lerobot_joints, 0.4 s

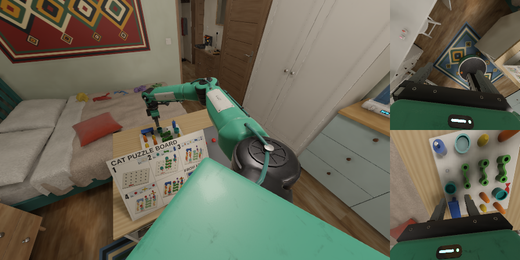R joints 85 48 -103 60 -84 73 -47, 711 -482 116, 1 0 -100, -86 52 -1, 47. L joints 141 68 -124 99 110 -101 28, 518 461 447, 0 0 -100, 0 -100 0, 110. Torso joints 734. Base. Head -55 43. Camera 103 -68 693, 42 -60 -68, -82 -57 0
{"right_j1.pos": 85.2, "right_j2.pos": 47.8, "right_j3.pos": -103.4, "right_j4.pos": 59.7, "right_j5.pos": -84.2, "right_j6.pos": 72.7, "right_j7.pos": -47.5, "right_grip.pos": 43, "left_j1.pos": 141.0, "left_j2.pos": 67.5, "left_j3.pos": -124.2, "left_j4.pos": 99.1, "left_j5.pos": 109.8, "left_j6.pos": -100.8, "left_j7.pos": 27.9, "left_grip.pos": 100, "t1.pos": 733.6, "forward.pos": 0.0, "left.pos": 0.0, "turn_left.pos": 0.0, "pan.pos": -55.1, "tilt.pos": 43.0}

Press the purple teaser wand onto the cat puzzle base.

{"right_j1.pos": 88.0, "right_j2.pos": 63.4, "right_j3.pos": -104.4, "right_j4.pos": 72.2, "right_j5.pos": -85.4, "right_j6.pos": 73.6, "right_j7.pos": -50.7, "right_grip.pos": 34, "left_j1.pos": 140.8, "left_j2.pos": 67.6, "left_j3.pos": -124.2, "left_j4.pos": 99.2, "left_j5.pos": 109.6, "left_j6.pos": -100.6, "left_j7.pos": 27.9, "left_grip.pos": 100, "t1.pos": 735.6, "forward.pos": 0.0, "left.pos": 0.0, "turn_left.pos": 0.0, "pan.pos": -55.0, "tilt.pos": 43.0}
